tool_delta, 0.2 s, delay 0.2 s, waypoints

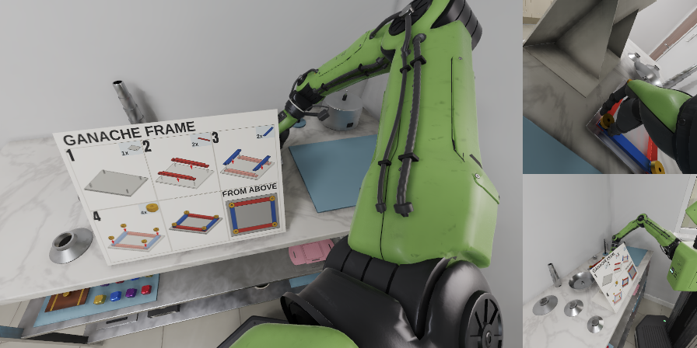R 44 453 500, 0 100 0, -95 0 -31, 4, tips 1 33 125, 30 58 126, 7 45 70, -10 41 62. Base. Head -38 48. Camera 493, 0 74 67, 100 0 0

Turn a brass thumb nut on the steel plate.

R500500501500500500513t509490499i491510499m500500499r500500499 B500500500
